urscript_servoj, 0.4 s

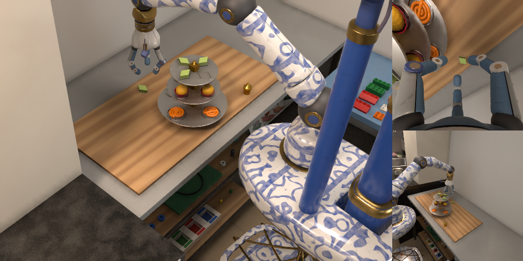R joints -19 44 -11 70 9 68 -11, 614 125 159, -1 0 -100, 95 32 -1, 45, tips 0 -30 146, 27 16 147, -26 15 146. Torso joints 530. Base. Camera -419 944 1188, 50 -51 -71, -69 -72 4
servoj([-0.3285, 0.7757, -0.1911, 1.2140, 0.1498, 1.1789, -0.1989])
rq_move(174)
set_thumb([0.000, -0.030, 0.146])
set_index([0.027, 0.016, 0.147])
set_middle([-0.026, 0.015, 0.146])
set_torso([0.530])
set_base([0.000, 0.000, 0.0000])

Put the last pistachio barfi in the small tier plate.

servoj([-0.2654, 1.0023, -0.2076, 1.0147, 0.2031, 1.1409, -0.0772])
set_base([0.000, 0.000, 0.0001])
